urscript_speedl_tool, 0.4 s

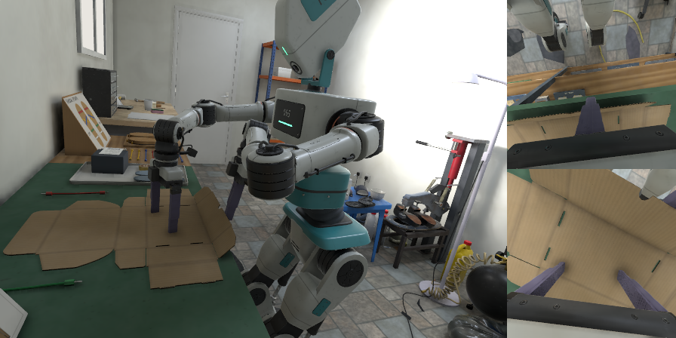R -218 407 788, -1 100 0, 61 0 -79, 128. L -28 377 792, -19 98 -7, 34 0 -94, 0. Base. Camera 422, 3 27 96, 99 -12 0

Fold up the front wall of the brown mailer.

speedl(in_tool([0.000, 0.000, 0.000, 0.00, 0.00, 0.00]), a=5) # right
rq_move(0) # right
speedl(in_tool([-0.125, 0.000, -0.013, 0.10, -0.32, 0.02]), a=5) # left
rq_move(255) # left
set_base([0.000, 0.000, 0.000])
